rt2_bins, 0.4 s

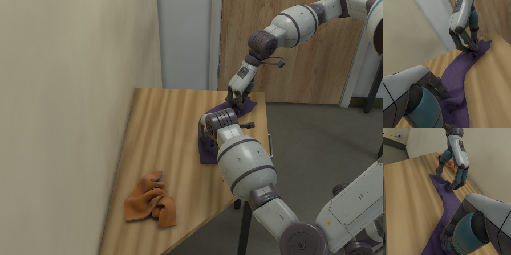R 545 -281 811, 1 2 -100, 72 69 2, 0, tips 18 49 153, 28 60 154, 5 61 154. L 644 -73 814, 2 -4 -100, -36 93 -4, 55, tips 22 -20 153, 30 -96 155, 6 -96 154. Base. Camera 654 1050 2010, 4 -71 -71, -100 -6 0

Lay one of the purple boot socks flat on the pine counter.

0 147 153 153 106 151 140 255 128 128 128 128 128 128 128 128 128 125 174 162 127 127 135 135 128 128 128 128 128 128 128 128 128 128 128 128
